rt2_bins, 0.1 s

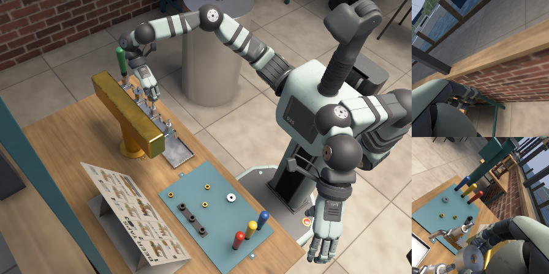R 471 -411 317, -1 8 -100, 7 99 8, 29, tips 12 18 104, 20 60 105, 5 60 105, -9 35 47. L 497 301 543, 1 0 -100, -66 -75 -1, 81, tips 13 10 103, 18 -89 104, 3 -89 105, -11 -90 102. Base. Camera 862 337 1237, -39 -43 -81, -80 60 7

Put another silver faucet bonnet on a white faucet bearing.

0 128 128 127 128 128 128 211 128 128 128 128 128 128 128 128 128 128 128 128 128 128 128 128 128 128 0 128 128 128 128 128 128 128 128 128 128 128 128 128 128 128
